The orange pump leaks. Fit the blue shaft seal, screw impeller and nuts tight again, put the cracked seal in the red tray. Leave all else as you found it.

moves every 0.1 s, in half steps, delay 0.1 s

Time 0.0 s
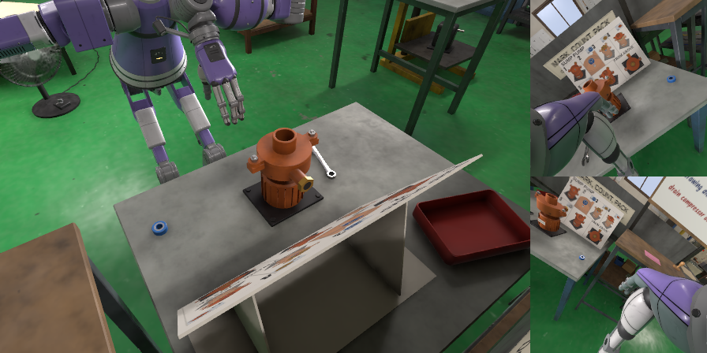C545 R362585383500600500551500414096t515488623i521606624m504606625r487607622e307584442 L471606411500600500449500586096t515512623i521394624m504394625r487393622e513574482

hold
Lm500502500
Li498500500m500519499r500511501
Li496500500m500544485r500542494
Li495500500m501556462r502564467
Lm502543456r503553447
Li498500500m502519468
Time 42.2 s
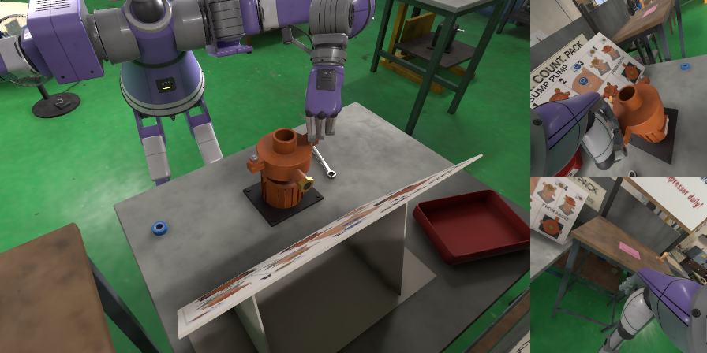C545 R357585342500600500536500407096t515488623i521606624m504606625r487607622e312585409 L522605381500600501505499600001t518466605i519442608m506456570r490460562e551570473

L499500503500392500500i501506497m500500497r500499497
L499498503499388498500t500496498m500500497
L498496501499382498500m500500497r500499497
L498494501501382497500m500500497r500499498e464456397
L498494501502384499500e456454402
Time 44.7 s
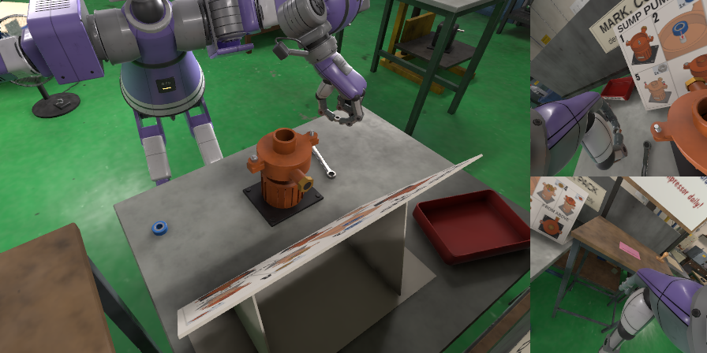C545 R357585342500600500536500407096t515488623i521606624m504606625r487607622e312585409 L537605392500600500419500558002t518466606i519442608m506456565r490458558e550565470

L538566525498554501500
L527582518498540501500m500499499
L517592510500524500500t500495498
L508592504500510500500
L500576500
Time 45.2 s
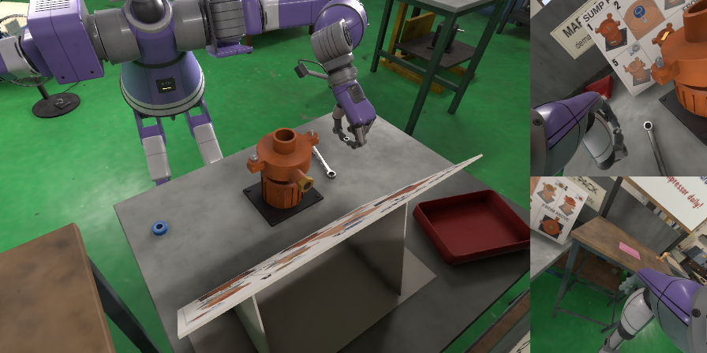C545 R357585342500600500536500407096t515488623i521606624m504606625r487607622e312585409 L545625396500600500446500584002t518466606i519443608m506455563r490457556e550578490

L498560501
L498542501t501496498i501505498
L500530500t500498499i500503499
L500522500t500499499i500502499m500501501r500500501
L500518500m500501502r500501502
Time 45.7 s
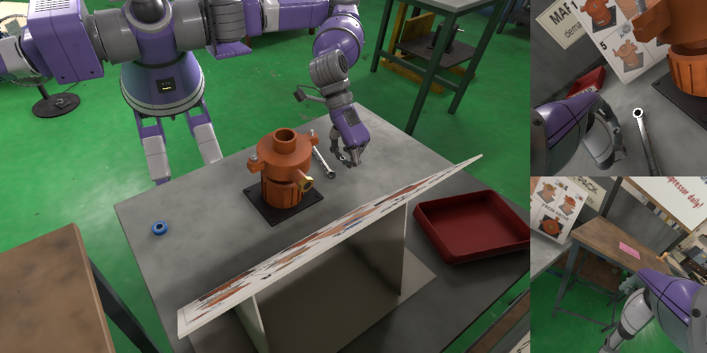C545 R357585342500600500536500407096t515488623i521606624m504606625r487607622e312585409 L544638397500600500446500584002t518466606i519442608m506455563r490457556e550580490

L500512500m500501503
L500508500r500501502
hold
L500502500
Lm500500501
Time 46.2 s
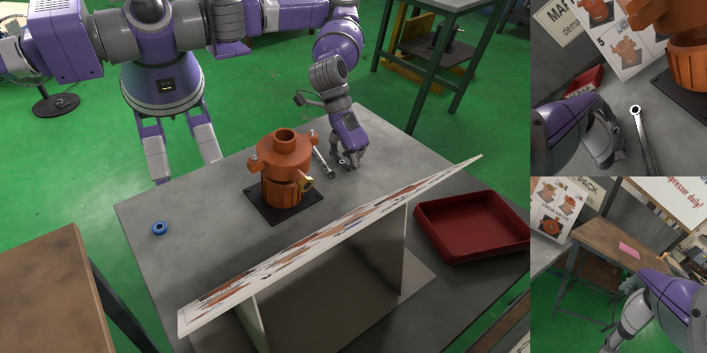C545 R357585342500600500536500407096t515488623i521606624m504606625r487607622e312585409 L544640397500600500446500584002t518466606i518442608m506456566r490458559e551581490

hold
Li501504498
Li500502499
Lt500500499i500501500m500500499
Lt500501500i500499500
Lt500502500i500498500
Lt500503500i500497500
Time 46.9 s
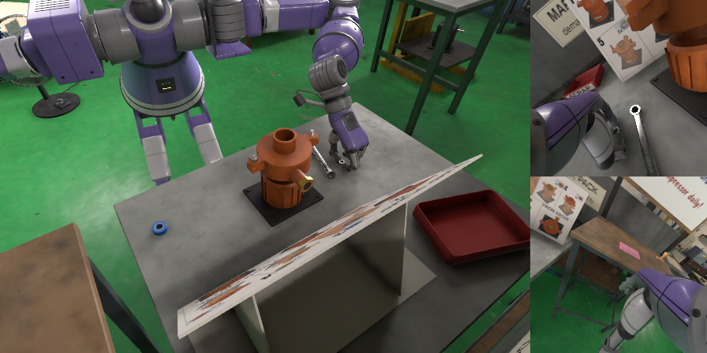C545 R357585342500600500536500407096t515488623i521606624m504606625r487607622e312585409 L544640397500600500446500584002t518466606i518442608m506456566r490458559e551581490

Lt500503500i499496500
Lt500505500i499493500m500500503r500501503
Lt500502500i499493500m500500506r500501505
Lt500501501m500500506r500501505
Li499497501m500500505r500501504
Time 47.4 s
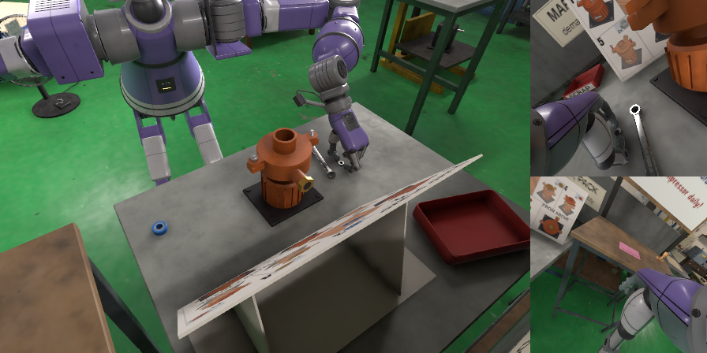C545 R357585342500600500536500407096t515488623i521606624m504606625r487607622e312585409 L544641397500600500446500584011t517472606i518435607m506456568r490459561e551581490

L500498500
L500492500t500499500m500500502r500500502
L500484500t500497499i500503499m499500500r500499500
L500474500t500494498i501506498m500500497r500500497
L500464500t500501500i500502500m500500501r500500501
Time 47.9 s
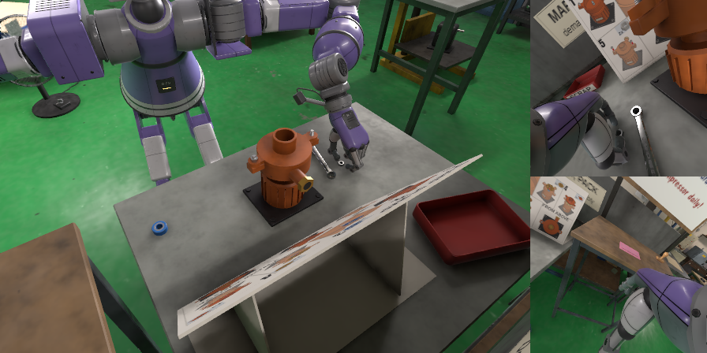C545 R357585342500600500536500407096t515488623i521606624m504606625r487607622e312585409 L544639397500600500446500584011t518471606i517433608m506456574r490460566e550580490

L500452500t500501500i500501500m500500501r500500501
L500436500t500504501i500499501r500500502
L500418500m500500501
L500404500
L499398498
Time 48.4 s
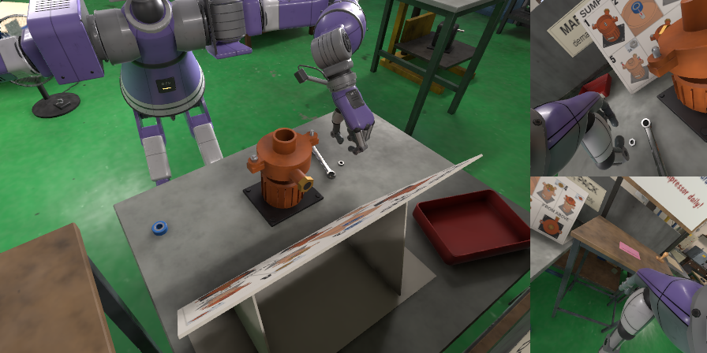C545 R357585342500600500536500407096t515488623i521606624m504606625r487607622e312585409 L544623397500600500446500584010t517471606i518435608m506456574r490460566e550579491

L490400492500502500500
L474406484500508500500
L454424468502514499500e502460450
L433452454502520499500e501458437
L416470443500524500500e498462429
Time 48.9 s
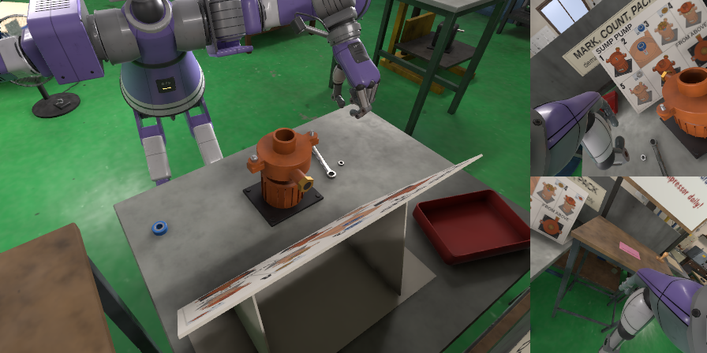C545 R357585342500600500536500407096t515488623i521606624m504606625r487607622e312585409 L539598393500600500451500587010t517471606i518435608m506457574r490460566e551571483

L413486443501526502500e493466430
L412488441500526500500
L413488443498524501500
L412488441498526501500
L413490443500526500500
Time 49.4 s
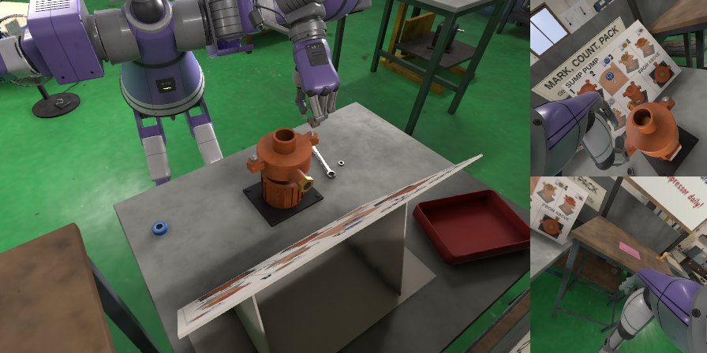C545 R357585342500600500536500407096t515488623i521606624m504606625r487607622e312585409 L518593379501600500470500596010t517471606i518435608m506457574r490460566e549562463

L414496445498526501500e472478427
L421508447498524501500e472486434
L440524461498518501500e478496450
L469540480
L491544494498502501500
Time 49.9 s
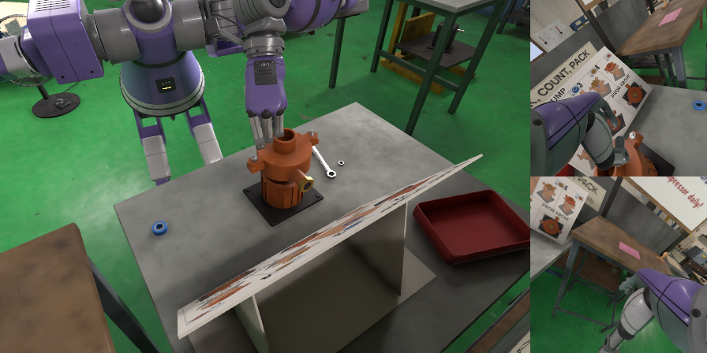C545 R357585342500600500536500407096t515488623i521606624m504606625r487607622e312585409 L494594364500600500494500600010t517471606i518435608m506457574r490460566e542558444

L500540500
L500532500
L502520499500500500500
L500514500
L500510500
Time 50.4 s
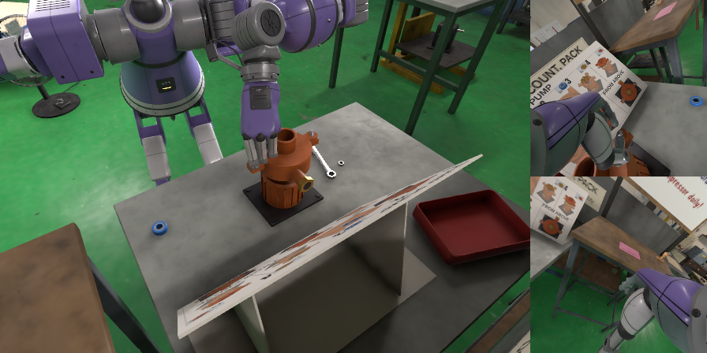C545 R357585342500600500536500407096t515488623i521606624m504606625r487607622e312585409 L493603363500600500495500600010t517471606i518435608m506457574r490460566e543562443

L501508502
hold
hold
hold
Lt500495500i500505500
hold
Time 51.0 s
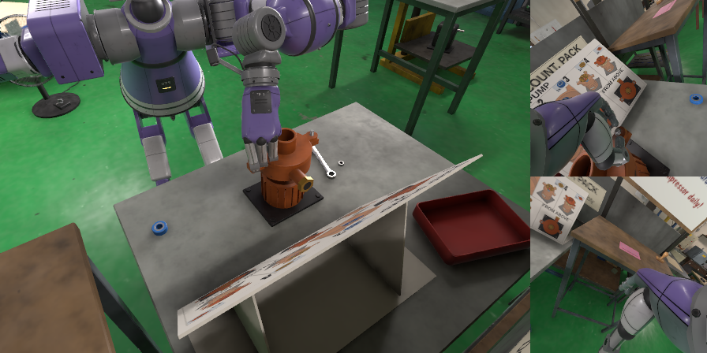C545 R357585342500600500536500407096t515488623i521606624m504606625r487607622e312585409 L493605363500600500495500600010t517471606i518435608m506457574r490460566e543563443

Li500505500
Li501505500
Lt500499500i501505500
Lt500503500i501505500
Lt500501499i500502498
Lt500497498i500503497m500500498r500500498
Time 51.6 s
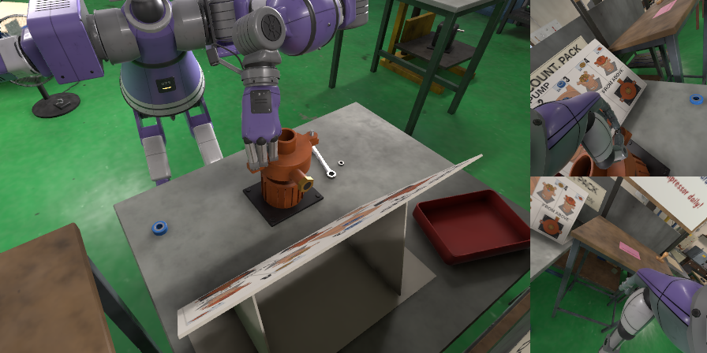C545 R357585342500600500536500407096t515488623i521606624m504606625r487607622e312585409 L493604363500600500495500600003t517468607i519442609m506457574r490460566e543563443

Lt501494497i501505496m500500497r500500497
hold
L498500501500476500500t500495498i501507497m500500497r500500497
L498500501500430500500t500495498m500500497r500500497e474476462
L499500503500398500500m500500497
L499500503500388500500m500500497r500500497e443462430
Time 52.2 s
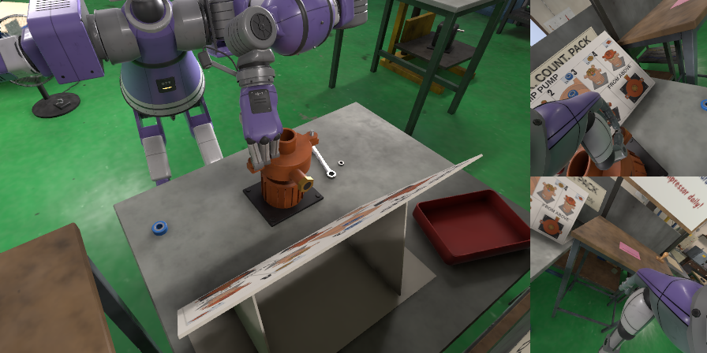C545 R357585342500600500536500407096t515488623i521606624m504606625r487607622e312585409 L493605363500600500472500596001t517466606i518442608m506456570r490460562e541560440

L499502503500384500500
L497502502501386497500m500500497r500499497e421464426
L497502502502386499500e412448438
L497502502502386499500t501496498m500500497r500499498e409444451
L498500501501420497500t501498499i501504498m500500499r500500499
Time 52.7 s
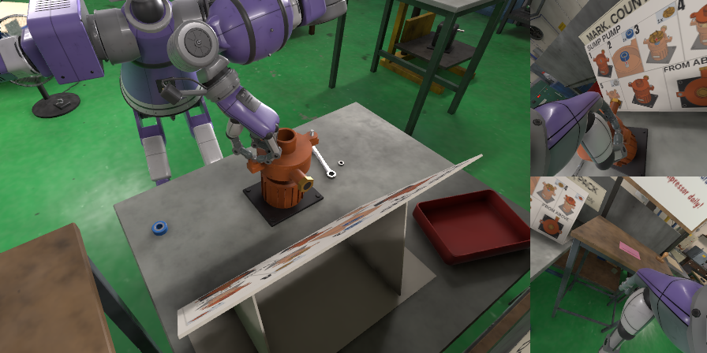C545 R357585342500600500536500407096t515488623i521606624m504606625r487607622e312585409 L493604364499600500403499524001t517466606i518442608m506456566r490459558e522550422

L500498500501486497500t499500500i500501500m500500502r500501501
L502498499500546500500t500501500i500499500m500500502e523490523
L502498499500588500500t500502500i500498500
L502500499500610500500t500503501i500497500
L502500499500616500500t500504501i500497499
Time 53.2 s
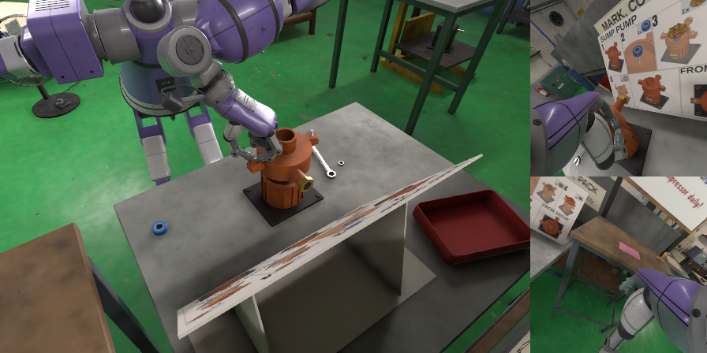C545 R357585342500600500536500407096t515488623i521606624m504606625r487607622e312585409 L493604363500600500403500525003t517467606i518441609m506456566r490460558e520545423

L502500499500618500500t499502500i499497500
L501500497499614503500t500501499i499497499m500500502r500500502
L501500497499614503500t500495500i500505500m500500508r500500508
L502500496498606501500
L502500496498602501500
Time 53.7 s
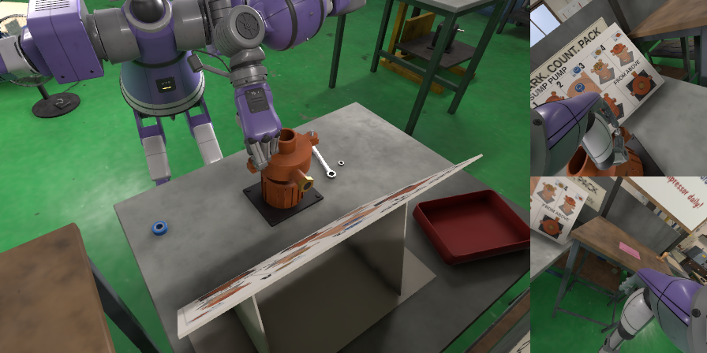C545 R357585342500600500536500407096t515488623i521606624m504606625r487607622e312585409 L493604363500600501477499597007t517469606i518437608m507457569r490460561e540555441

L501502497501598502500t500499500i500500499
L501502497499590503500t500500499i500503498
L501502497499548503500t501498498i501505497m500500497r500500497e506530498
L502502499499492503500t501496497i501507497
L501502502500444500500t501497498i501504498m500500497r500500497
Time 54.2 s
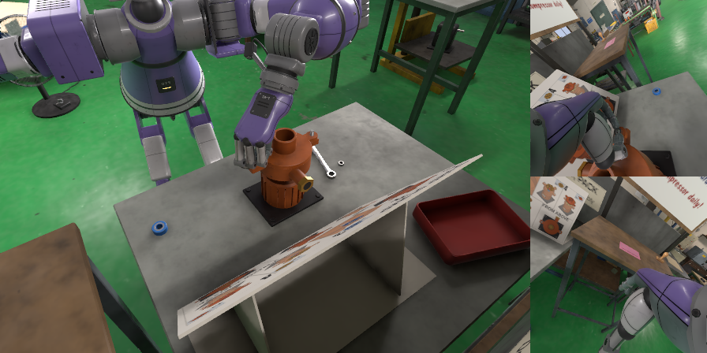C545 R357585342500600500536500407096t515488623i521606624m504606625r487607622e312585409 L493604362500600500552500585002t518466606i518442607m507457574r490460566e544565445

L501500502500416500500t500496498m500500497r500500497
L499500503501402502500i501505498m500500497r500500497e486484476
L499502503500392500500t500495498i501507497m500500497
L499502503500384500500m500500497r500500497
L499502503500382500500m500500497
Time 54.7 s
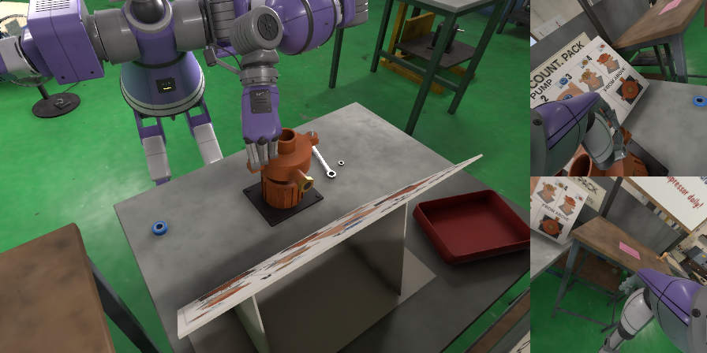C545 R357585342500600500536500407096t515488623i521606624m504606625r487607622e312585409 L493604363500600500480499598001t517466605i519442608m507456568r490460560e541561441

L499502503502382499500m500500497r500499497e430460422
L499502503501382497500m500500497e421456426
L498502504501384497500e416454436
L497502502502382499500m500499498r500499499e410452445
L498502501502414499500t500497499i501504498m500499500e429460466
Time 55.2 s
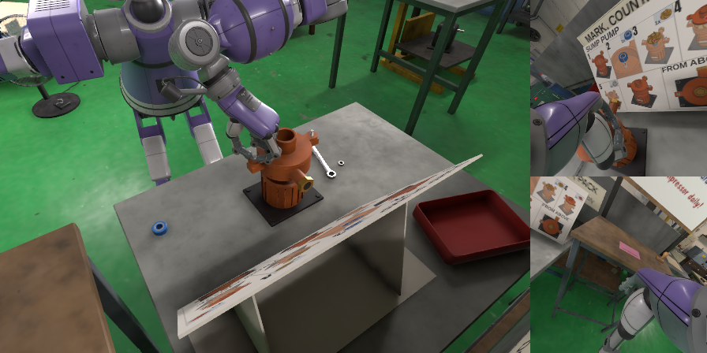C545 R357585342500600500536500407096t515488623i521606624m504606625r487607622e312585409 L493604363499600500403499526001t518466606i518442608m507456564r490459557e523550422

L500500500501480497500t500499500i500501500m500500501r500500501
L501500502499542498500t500501500i500499500r500501501
L503500501500584500500t500502500i500498500e547490545
L502500499501608502500t500503501i500497500
L501500497500614500500t500504501i500497500e586540563
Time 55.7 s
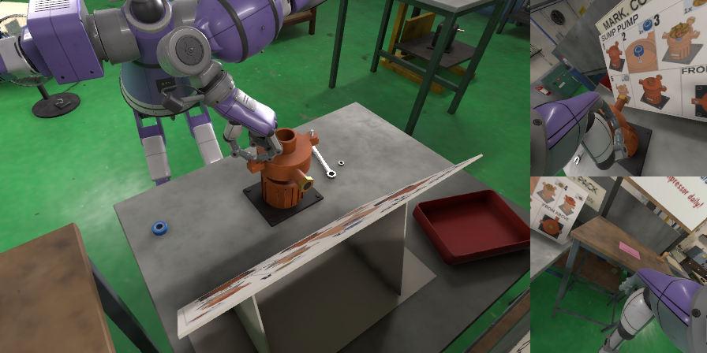C545 R357585342500600500536500407096t515488623i521606624m504606625r487607622e312585409 L493604364500600500403500523003t518467606i518441608m507456564r490459558e520544423

L501500497500616500500t499503500i499497500e590566565
L503500498500616500500t500501499i499497499m500500501r500500501
L503500498498614501500t500495500i500505500m499500510r500501509
L501498497498608501500i501505500
L501500497499604503500
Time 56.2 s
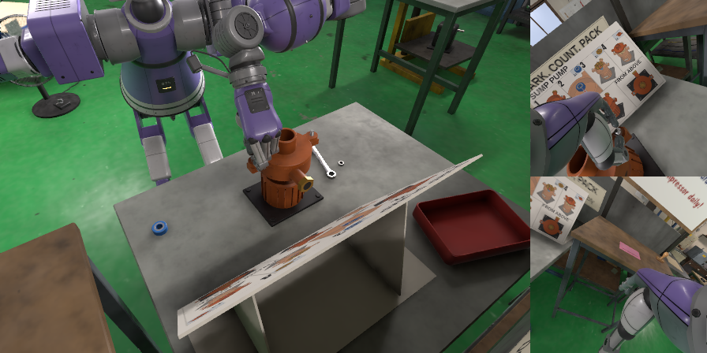C545 R357585342500600500536500407096t515488623i521606624m504606625r487607622e312585409 L493604363501600501475499597007t517470606i518437608m506457567r490459560e540557441

L499500496499602503500i500500499e518536519
L501502497499594503500t500501499i500503498
L501500497498550501500t500499498i500505498m500500498r500500497
L501502497498492501500t500496497i501507497m501500497
L501500502501444502500t500497498i501505498r500500497e498476508
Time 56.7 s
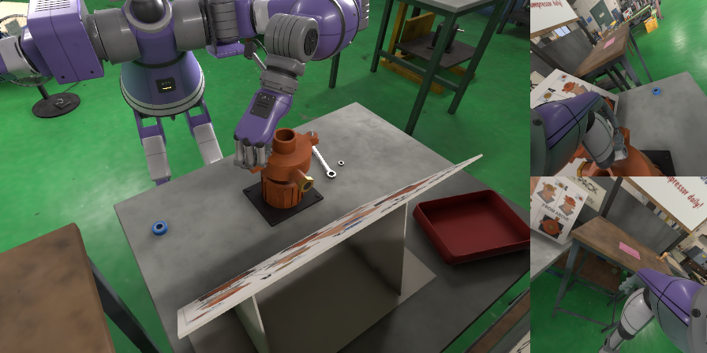C545 R357585342500600500536500407096t515488623i521606624m504606625r487607622e312585409 L493604362501600500552500585003t518467606i518441607m506456574r490460566e544566445

L502500503501418502500t501496499m500500497r500500497
L501502502500402500500t501496499i501505498m500500497r500500497e484480477
L501502502500392500500i501506497m500500497r500500497
L499502503500386500500t500495498i501507497m500500497r500500497
L499502503499384498500m500500497e443462427
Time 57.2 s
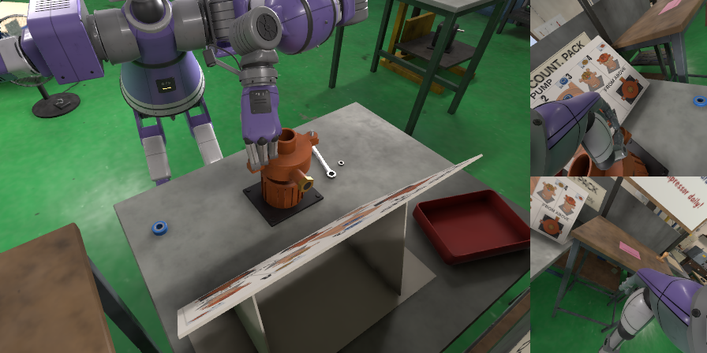C545 R357585342500600500536500407096t515488623i521606624m504606625r487607622e312585409 L493605363500600501479499598002t518466606i519442608m506456569r490460561e541560441

L499502503499380498500m500500497r500499497e427456421
L499500503502382499500m500500497
L498502504502382499500e415464432
L498502504502382499500m500499498r500499499e411458444
L497500502501404497500e425464461
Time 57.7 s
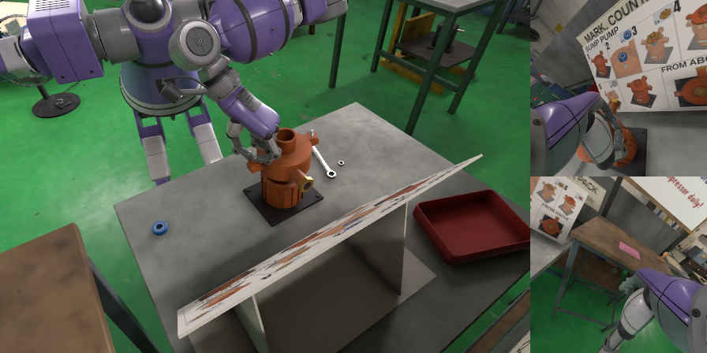C545 R357585342500600500536500407096t515488623i521606624m504606625r487607622e312585409 L493604363499600500404499527001t518466606i518442608m507456564r490459557e523550422

L498500501501454497500
L500502500500488500500r499499499
Lt500496499
Lt501496498
L501500502500510500500t501498499i501504498
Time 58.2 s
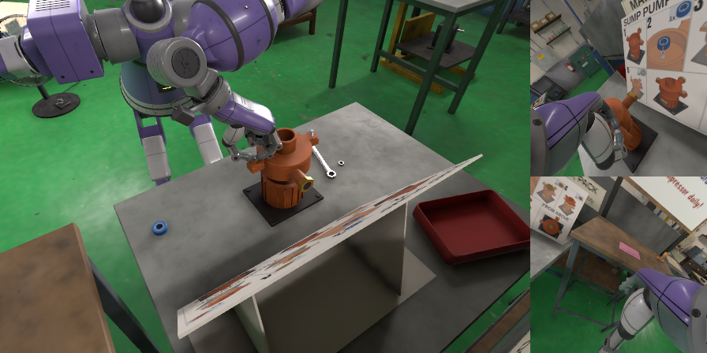C545 R357585342500600500536500407096t515488623i521606624m504606625r487607622e312585409 L492604364500600500402500483002t518466606i518442608m507455563r490458556e513546417

L500500500500528500500t500499500i500501500r501500500e513490515
L500498500500556500500t500501500i500499500
L502498499500586500500t499502500i499498500
L503500498500608500500t500503500i500498500
L502502499500616500500t500503500i500497500e585536565
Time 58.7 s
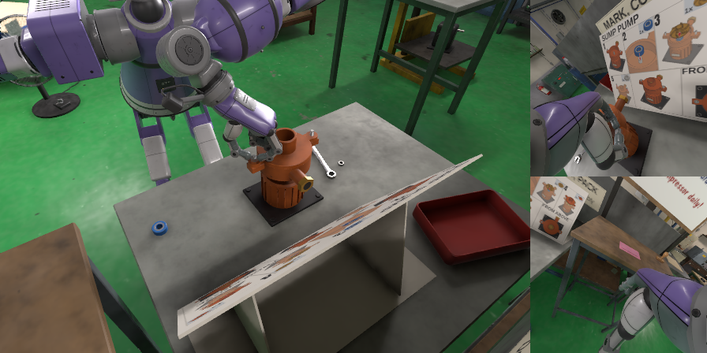C545 R357585342500600500536500407096t515488623i521606624m504606625r487607622e312585409 L493604363500600500403500523004t518467606i518440609m507455563r490457556e520544423

L499500498500616500500t500504500i500497500e588562566
L501500497500616500500t500501500i500496499m500501503r500501503
L502500496498612501500t500495500i501506499m500501511r500503510
L501498497499610503500t500495501i501506500
L502498499499608503500i500505500e532540544
